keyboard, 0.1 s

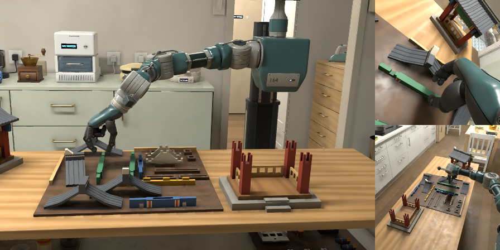R -256 402 1235, -1 100 2, -99 0 -12, 28, tips 15 25 124, 24 68 125, 6 69 125, -10 40 66, -22 39 60. Base. Camera 480, 1 25 97, 100 -3 0

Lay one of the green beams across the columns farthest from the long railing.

> a1 f9 s1 x1
